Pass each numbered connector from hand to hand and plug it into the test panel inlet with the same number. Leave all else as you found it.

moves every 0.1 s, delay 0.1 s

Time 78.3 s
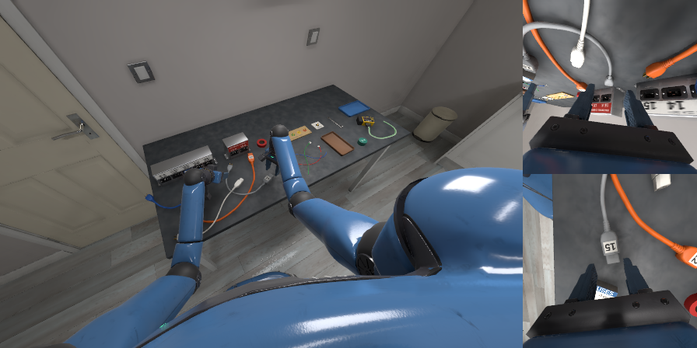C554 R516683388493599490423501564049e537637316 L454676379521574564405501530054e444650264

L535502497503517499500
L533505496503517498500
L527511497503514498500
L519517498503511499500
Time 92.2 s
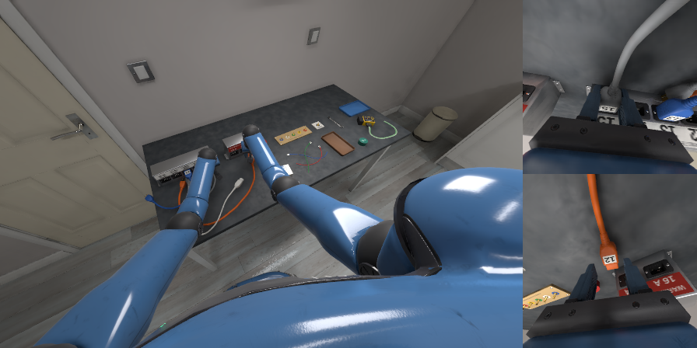C554 R488684417495594533401500484049e522626323 L431690399476586544412500452033e446628293

hold
hold
R500507498500499500505 L502498496501500500515
R500518498501498500500 L500498499
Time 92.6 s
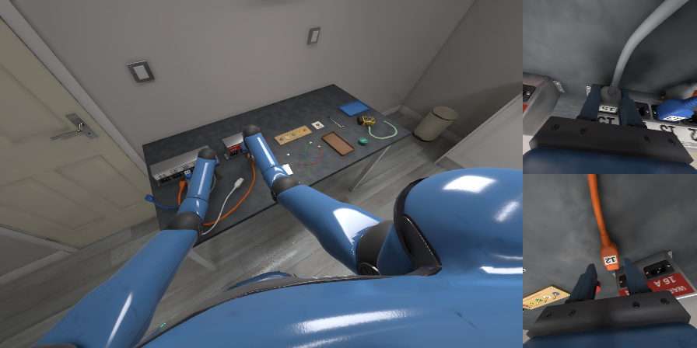C554 R488684417495594533401500484049e522626323 L431690399476586545412500452033e446629293

R500520499
R500518501500499500496 L500499500
R499514502
R500511502
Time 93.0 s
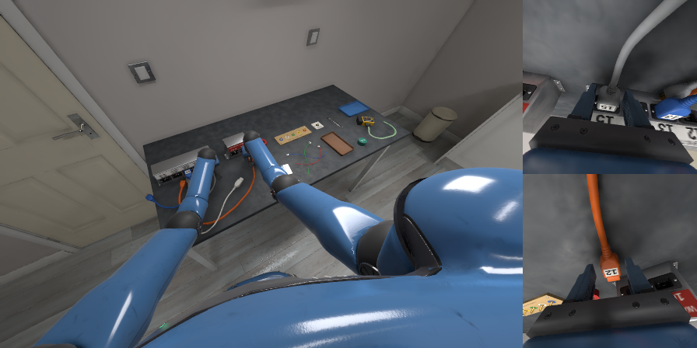C554 R488692418494594534402500482054e521624326 L431689401476586545412500453048e445628296

R500506501
R500501500 L501499499
R500499498 L501499498
R500499498500500500460
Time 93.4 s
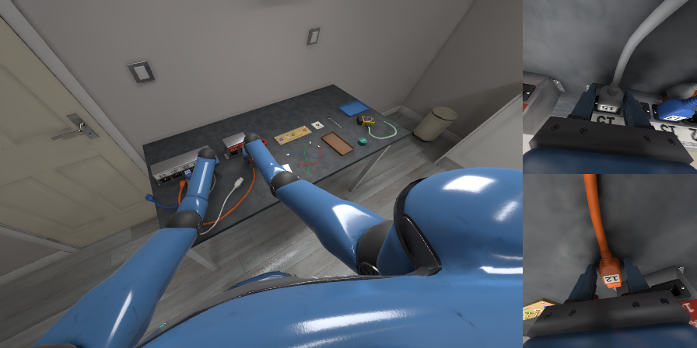C554 R488696418494594533402500482050e521622327 L431690401476586545412500452048e446628295

R500500499500500500460
R500499501500500500465
hold
R500500500
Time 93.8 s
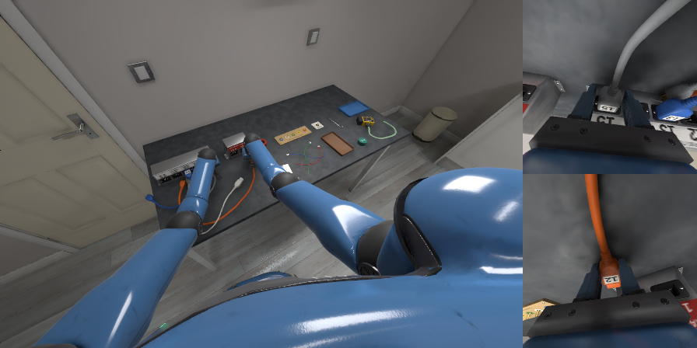C554 R488696418494594533402500482033e521623327 L431690401476586545412500452048e446628295

L500499500
hold
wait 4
R506493493500505500500 L504486495
R514488485500510500500 L507474490500502500500
